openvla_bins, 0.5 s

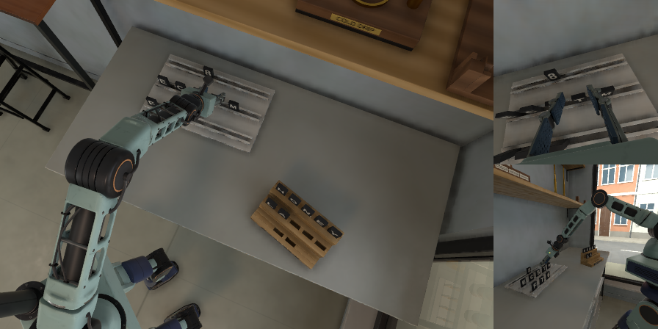R -118 -246 1163, 22 -35 91, 94 34 -9, 54. Base. Camera 1147, 1 -29 -96

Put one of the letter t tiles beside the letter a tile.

130 133 139 128 129 130 99 128 128 128
